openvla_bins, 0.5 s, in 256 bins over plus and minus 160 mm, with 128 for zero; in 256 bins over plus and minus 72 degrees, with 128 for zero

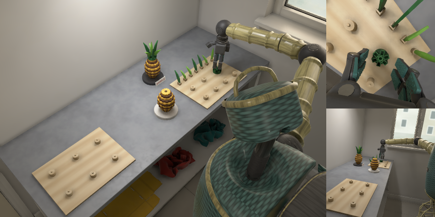R 324 -271 1805, 0 69 73, 26 -70 66, 67. Base. Camera 1997, -1 -68 -73

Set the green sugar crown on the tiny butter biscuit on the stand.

127 147 145 128 127 127 153 128 128 128
